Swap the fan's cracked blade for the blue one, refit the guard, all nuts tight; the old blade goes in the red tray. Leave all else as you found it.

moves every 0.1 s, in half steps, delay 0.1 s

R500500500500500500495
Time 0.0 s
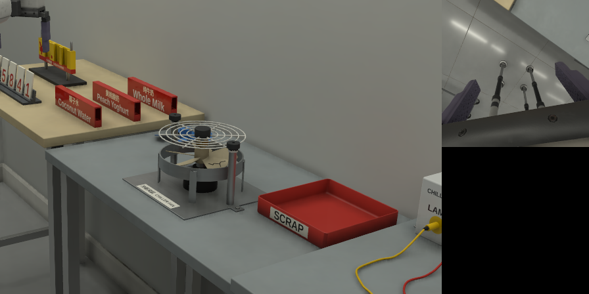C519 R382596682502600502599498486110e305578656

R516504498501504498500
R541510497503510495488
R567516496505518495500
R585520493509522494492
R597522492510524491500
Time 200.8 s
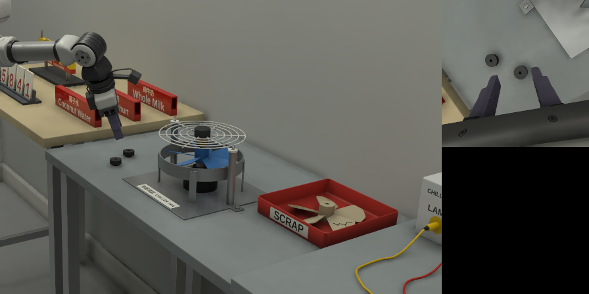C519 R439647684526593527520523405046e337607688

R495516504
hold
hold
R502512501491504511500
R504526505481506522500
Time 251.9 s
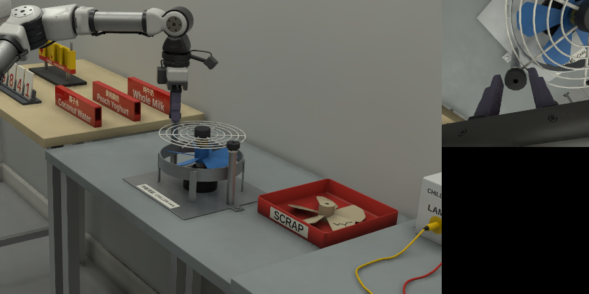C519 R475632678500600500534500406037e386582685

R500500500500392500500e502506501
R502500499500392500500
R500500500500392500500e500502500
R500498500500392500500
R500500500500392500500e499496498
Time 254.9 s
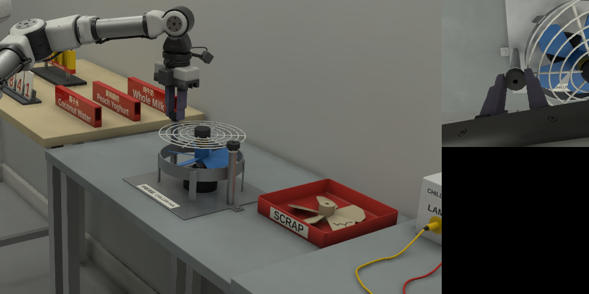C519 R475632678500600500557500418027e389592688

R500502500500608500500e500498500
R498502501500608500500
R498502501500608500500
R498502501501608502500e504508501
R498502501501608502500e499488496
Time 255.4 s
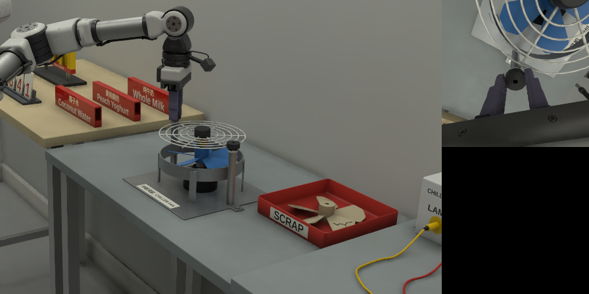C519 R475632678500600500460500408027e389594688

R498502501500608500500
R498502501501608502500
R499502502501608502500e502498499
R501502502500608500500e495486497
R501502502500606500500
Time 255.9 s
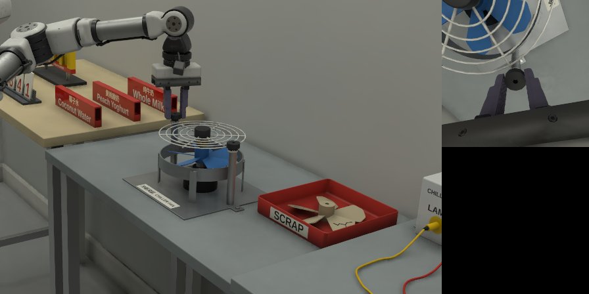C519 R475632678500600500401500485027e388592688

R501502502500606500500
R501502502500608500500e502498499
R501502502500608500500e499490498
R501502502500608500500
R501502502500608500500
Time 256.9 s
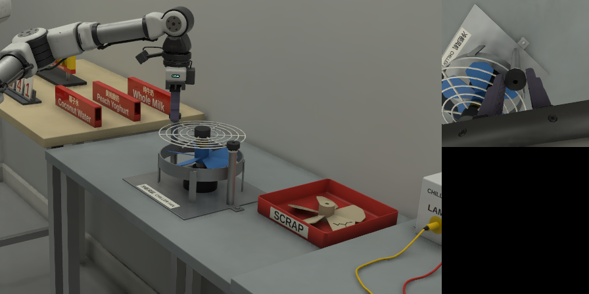C519 R475632678500600499498501600037e389597689

R502500499502500499500
hold
hold
hold
R500500500500456500500
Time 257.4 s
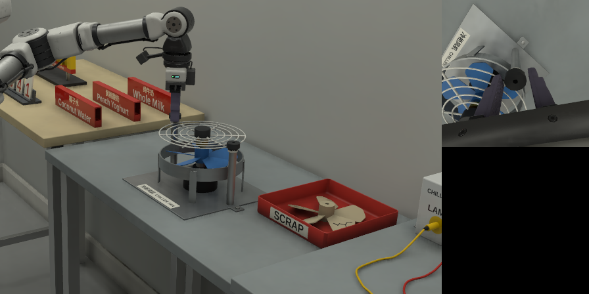C519 R475632678500600500498500600037e390597689

R500500500500412500500
R500498500500396500500
R500498500500396500500
R500500500500396500500
R501500502500396500500
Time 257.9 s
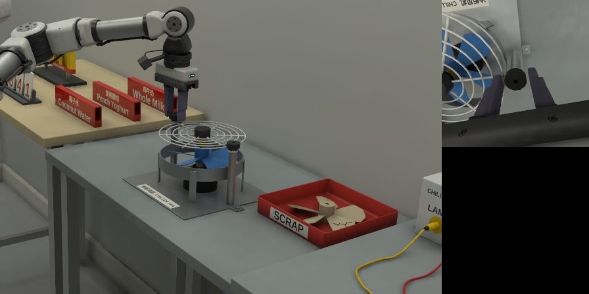C519 R475632678500600500420500560037e389592688

R498500501500396500500
R498500501500396500500
R500500500499396498500
R501500502499394498500
R500500500500396500500
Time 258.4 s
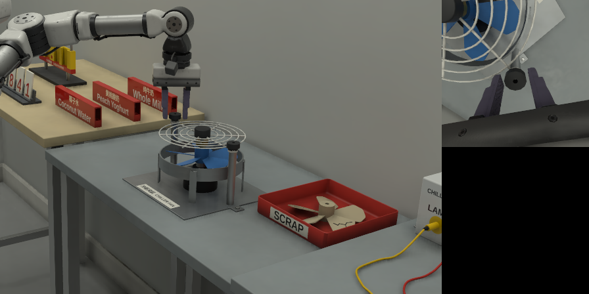C519 R475633678500600500410500457037e387586686

R500498500500396500500
R500500500500396500500e498486494
R500500500500396500500e499496498
R502500499500396500500
R500500500500396500500e501506502
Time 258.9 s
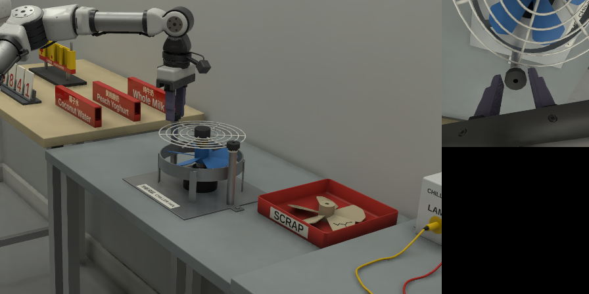C519 R475632678500600500485500401037e387582685

R500500500500396500500
R500500500500396500500e498500501
R500498500500394500500e501508504
R500500500500394500500
R500502500500396500500e497492497
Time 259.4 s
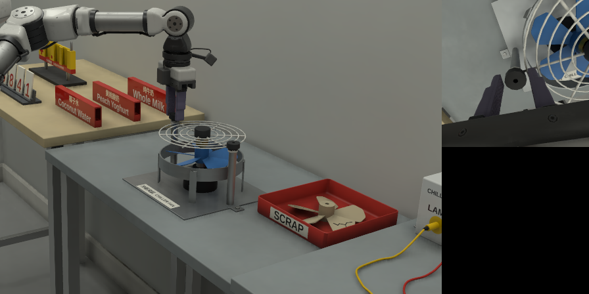C519 R475632678500600500567500426037e387583685

R500500500502396499500e499506502
R500500500500396500500
R500500500500396500500e500500500
R500500500500396500500e500500500
R500500500500396500500e499494498
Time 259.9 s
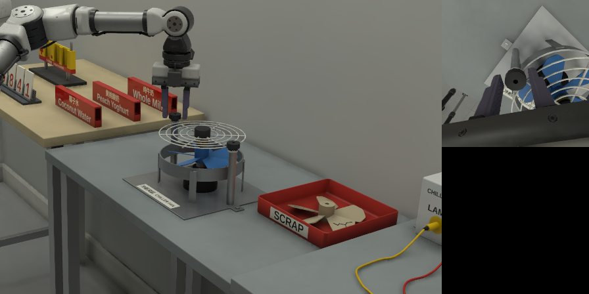C519 R475632678500600500599500514037e387583685

R500500500500396500500e501504502
R500500500500396500500e501506502
R500502500500396500500
R500500500500402500500
R500498500500438500500
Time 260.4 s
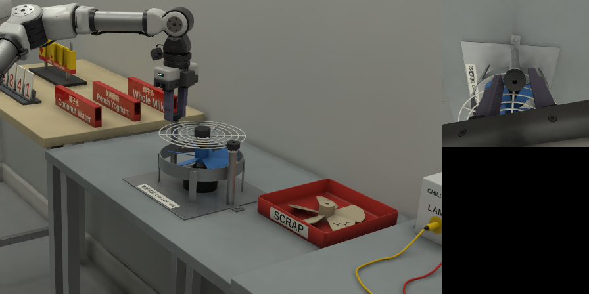C519 R475633678500600500545500589037e386581684

R500498500500478500500
R500500500
R500500500500500500481
hold
hold
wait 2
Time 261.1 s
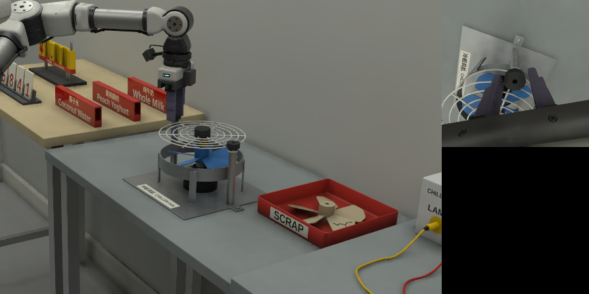C519 R475632678500600500536500593029e386580684

hold
R501500502500508500500
R501500502500544500500
R501500502500582500500
R500500500500602500500
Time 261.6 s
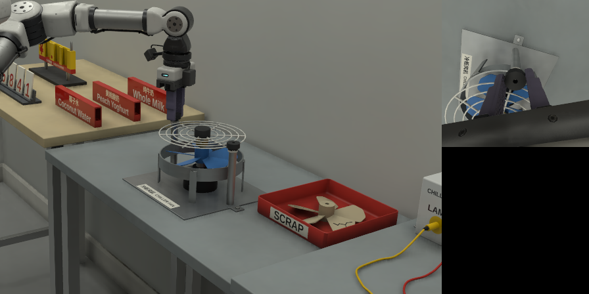C519 R475632678500600500556500583029e387582685

R500500500500606500500
R500500500500604500500e507532511
R500500500500604500500
R500500500500604500500
R500500500500604500500
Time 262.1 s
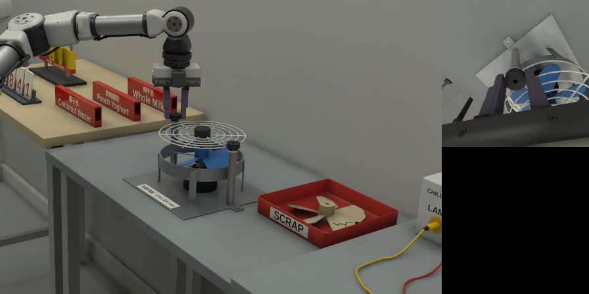C519 R475632678500600500600500500029e388589687

R500502500500604500500
R500502500500606500500
R500502500500606500500
R500502500500604500500e496494499
R500502500500604500500
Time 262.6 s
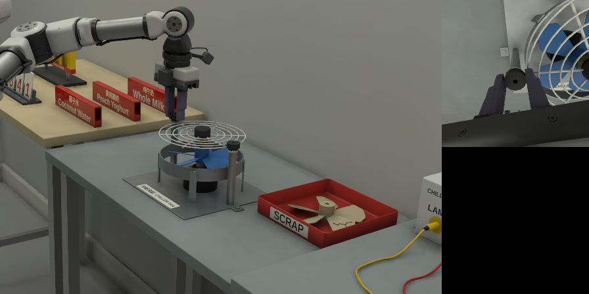C519 R475632678500600500556500417029e389592688

R500502500500604500500
R500502500500604500500e500500500
R500502500500604500500e498492499
R500502500500606500500
R500502500500606500500
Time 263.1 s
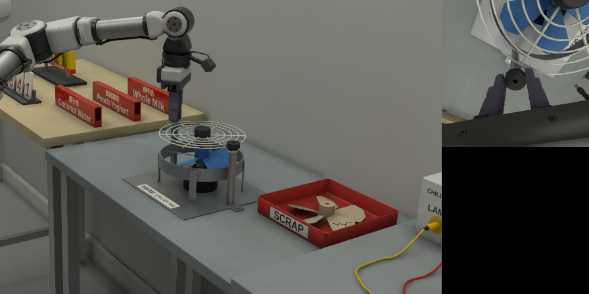C519 R475632678500600500462500407029e389593688

R500502500500604500500e500500500
R500502500500604500500e497486497
R501502502500604500500
R501502502500604500500
R501502502500604500500e500498500
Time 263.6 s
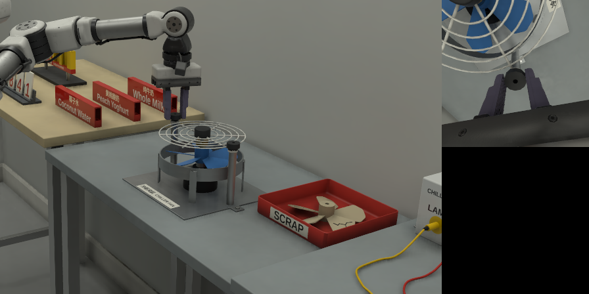C519 R475632678500600500401500490029e389593688

R501502502500606500500
R501502502500606500500e502506501
R501502502500604500500e498502501
R501502502500604500500e497488497
R501502502500604500500
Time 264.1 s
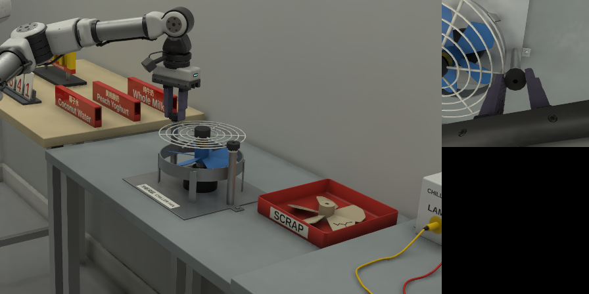C519 R475632678500600500429500570029e388592688

R501502502500604500500
R500502500500598500510
R500502500500562500508
hold
hold
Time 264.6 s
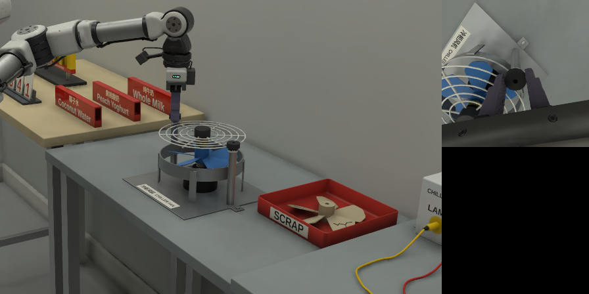C519 R475633678500600500497500600034e389595688

hold
hold
hold
hold
hold
R500498500500454500500
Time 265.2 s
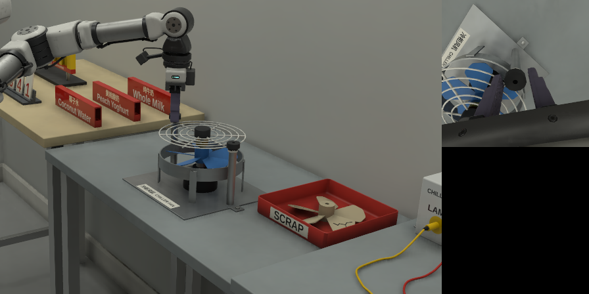C519 R475633678500600500497500600037e389595688

R500498500500410500500
R501500502500392500500
R501500502500390500500
R500500500500390500500
R500500500500390500500
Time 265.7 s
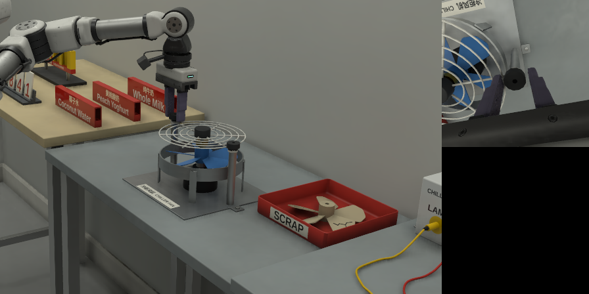C519 R475633678500600500423500564037e388590687

R500500500500392500500
R500500500500392500500e494470491
R500500500499390498500
R500498500499390498500
R500500500500390500500e502500499
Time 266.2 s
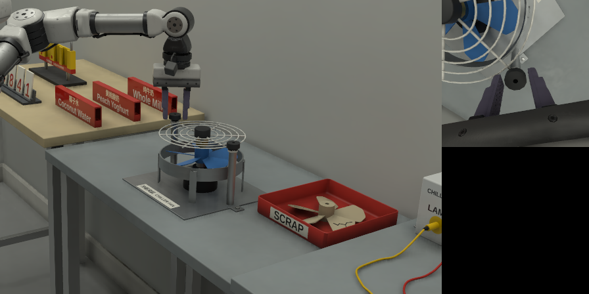C519 R475633678500600500405500468037e386583685

R500500500500390500500
R500502500500392500500e500502500
R500498500500392500500e501504502
R502500499500390500500
R500500500500390500500e500500500
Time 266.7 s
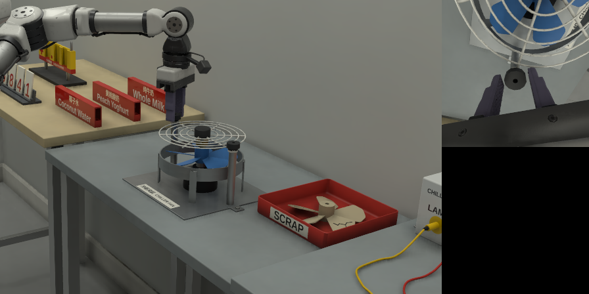C519 R475633678500600500479500402037e387583685

R500500500500390500500e502506501
R501500502500390500500
R500500500500390500500e500500500
R499500498500392500500
R500502500500392500500e501504502
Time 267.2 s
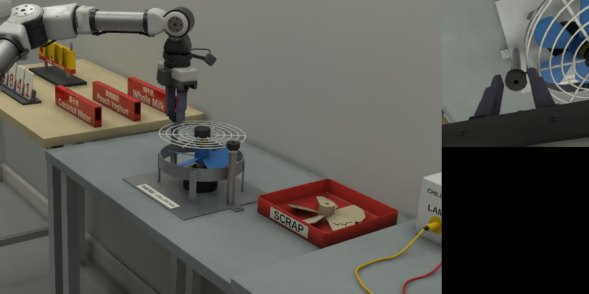C519 R475633678500600500573500432037e387583685

R500500500500390500500e501506502
R500500500500390500500
R501500502500390500500e501504502
R500498500500390500500e501506504
R500500500500390500500
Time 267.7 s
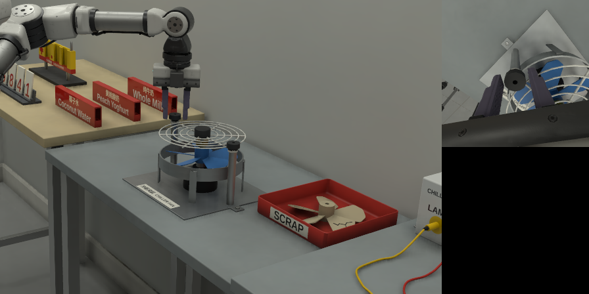C519 R475633678500600499596500527037e387583685

R500500500500390500500e498480492
R499500498500398500500e500502500
R500500500500436500500
hold
hold
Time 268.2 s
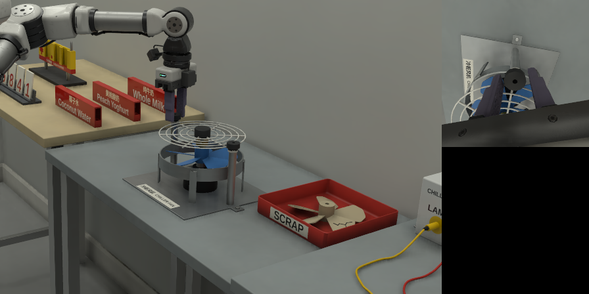C519 R475633678500600500548500588037e386582685

R500500500500500500481
hold
hold
hold
hold
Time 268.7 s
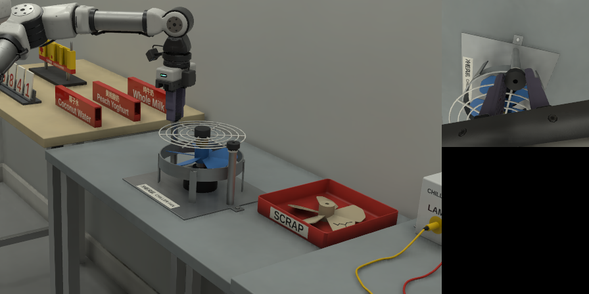C519 R475633678500600500547500588028e386582685

hold
R501500502500508500500
R501500502500546500500
R501500502500588500500
R501500502500606500500
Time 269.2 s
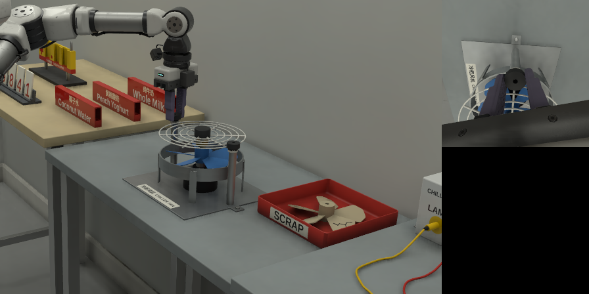C519 R475633678500600500574500567028e387584685

R501500502500610500500e507532511
R501500502500610500500
R500500500500610500500
R500500500500610500500
R500500500500610500500
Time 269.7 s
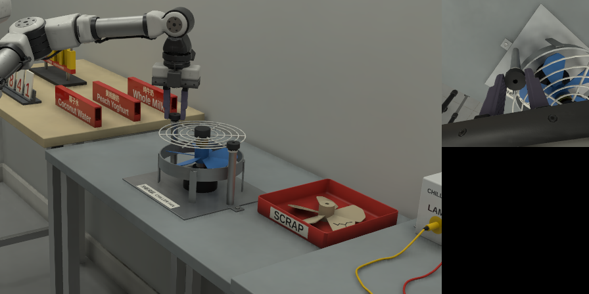C519 R475633678500600500596500472028e388591688

R500500500500610500500
R501500502500610500500e500500500
R501500502500610500500
R501500502500608500500
R500500500500608500500e502508501
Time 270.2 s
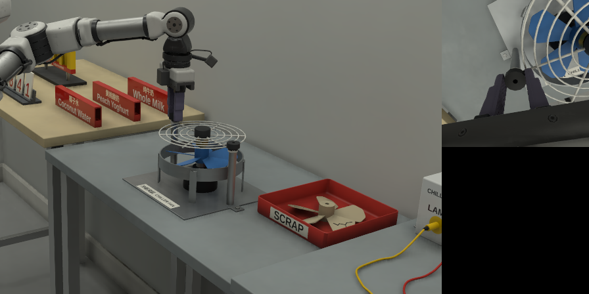C519 R475633678500600500515500401028e389594688

R500500500500610500500e495488497
R500500500500610500500
R501500502500610500500
R501500502500610500500e498500501
R501500502500610500500e495486497
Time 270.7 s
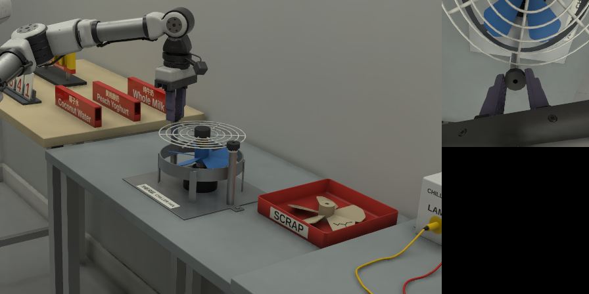C519 R475633678500600500430500429028e389593688

R501500502500610500500
R501500502500608500500
R501500502500608500500e502498499
R501500502500610500500e498490499
R501500502500610500500
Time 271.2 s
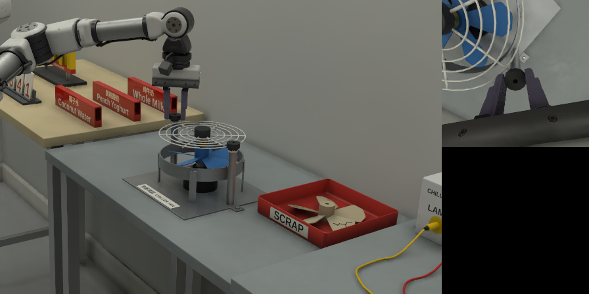C519 R475633678500600500403500523028e388593688

R501500502500610500500e502508501
R501500502500610500500e499494498
R501500502500610500500
R501500502500610500500
R500500500500602500510
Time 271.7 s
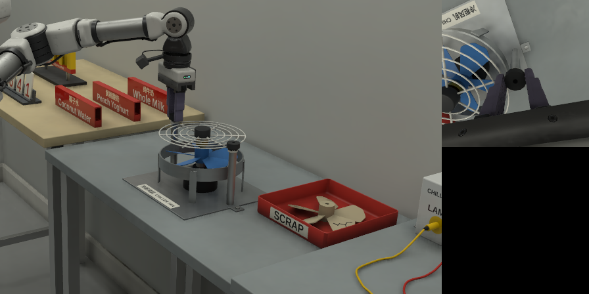C519 R475633678500600500470500595028e389595688

R500500500500564500509
hold
hold
hold
hold
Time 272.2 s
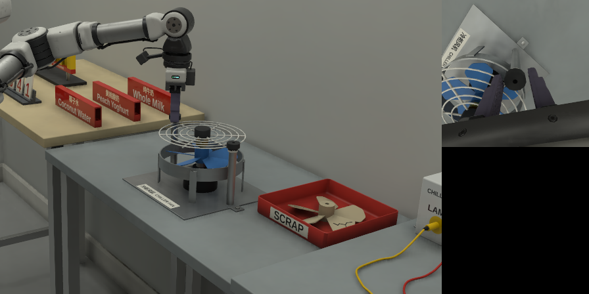C519 R475633678500600500497500600037e389596689

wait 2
R500500500500456500500
R500500500500410500500
R500500500500392500500e495476495
R500500500500390500500
R501500502500390500500
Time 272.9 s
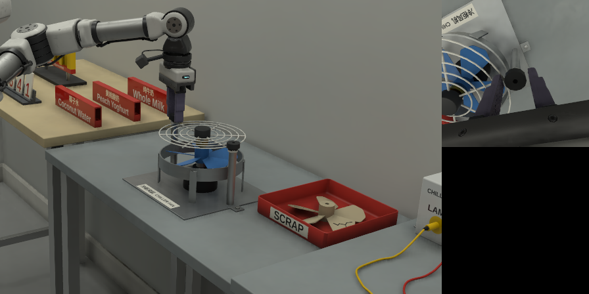C519 R475633678500600500438500579037e388591688

R501500502500390500500
R500500500500390500500
R500500500499390498500
R500498500499392498500
R500498500500392500500
